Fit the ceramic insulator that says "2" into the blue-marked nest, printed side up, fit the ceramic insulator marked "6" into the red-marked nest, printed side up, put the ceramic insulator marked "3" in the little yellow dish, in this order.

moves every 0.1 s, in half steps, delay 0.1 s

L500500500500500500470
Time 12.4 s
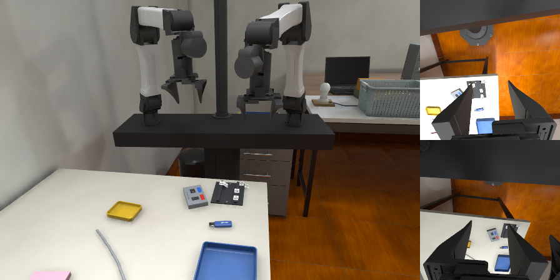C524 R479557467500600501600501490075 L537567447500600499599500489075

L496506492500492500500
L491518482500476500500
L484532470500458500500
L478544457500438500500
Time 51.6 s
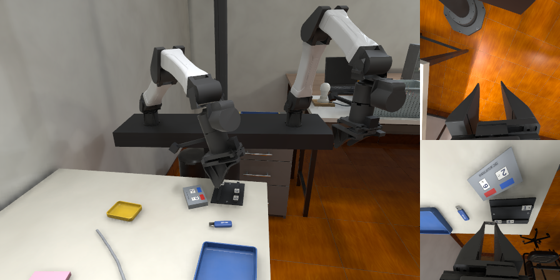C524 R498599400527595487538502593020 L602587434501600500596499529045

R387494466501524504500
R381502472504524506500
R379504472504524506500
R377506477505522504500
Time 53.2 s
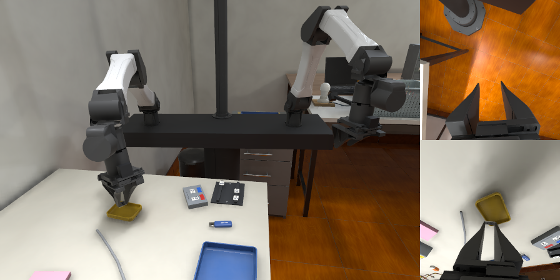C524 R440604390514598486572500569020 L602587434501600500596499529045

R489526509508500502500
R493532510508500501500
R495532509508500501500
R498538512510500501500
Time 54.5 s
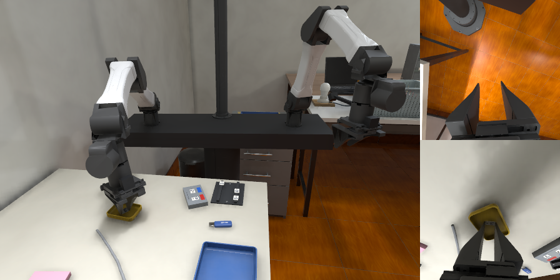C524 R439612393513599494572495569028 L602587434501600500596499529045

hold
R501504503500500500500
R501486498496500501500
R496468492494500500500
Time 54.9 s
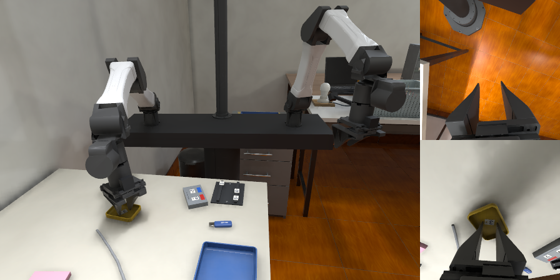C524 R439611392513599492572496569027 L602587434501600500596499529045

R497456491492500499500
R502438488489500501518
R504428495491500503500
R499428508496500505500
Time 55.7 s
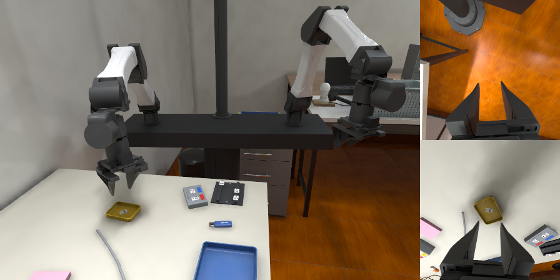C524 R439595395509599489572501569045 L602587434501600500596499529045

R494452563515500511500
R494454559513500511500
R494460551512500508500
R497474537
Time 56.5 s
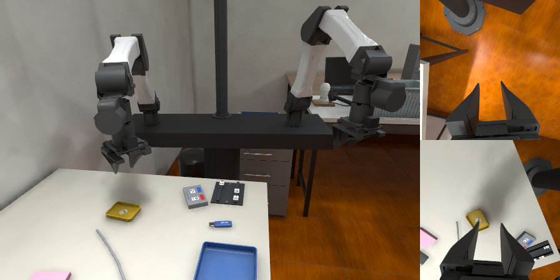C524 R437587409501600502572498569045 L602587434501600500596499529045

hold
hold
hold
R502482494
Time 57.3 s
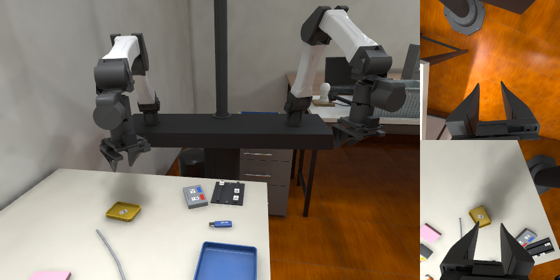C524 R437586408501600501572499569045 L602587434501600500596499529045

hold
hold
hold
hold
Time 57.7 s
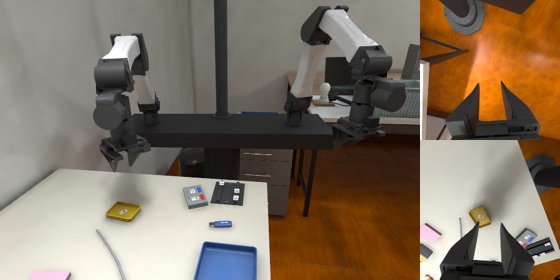C524 R437586408501600501572499569045 L602587434501600500596499529045

done
